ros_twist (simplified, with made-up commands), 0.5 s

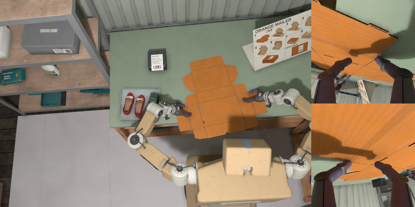R 518 -173 802, 36 54 -76, -68 71 18, 51, tips 0 -34 146, 0 33 147. L 453 213 802, 18 -61 -77, 84 50 -20, 51, tips 0 35 146, 0 -33 147. Base. Camera -107 270 2620, 32 7 -94, -5 -99 -9

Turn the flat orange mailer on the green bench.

right_twist: {linear: {x: -0.075, y: -0.030, z: 0.000}, angular: {x: -0.01, y: 0.03, z: 0.30}}
right_gripper: {position: 0.051}
right_thumb: {thumb_x: 0.000, thumb_y: 0.002, thumb_z: 0.002}
right_index: {index_x: 0.000, index_y: 0.000, index_z: 0.000}
left_twist: {linear: {x: 0.009, y: -0.015, z: 0.000}, angular: {x: 0.00, y: 0.00, z: 0.00}}
left_gripper: {position: 0.055}
left_thumb: {thumb_x: 0.000, thumb_y: -0.002, thumb_z: 0.000}
left_index: {index_x: 0.000, index_y: 0.000, index_z: 0.000}
cmd_vel: {linear: {x: 0.000, y: 0.000}, angular: {z: 0.000}}
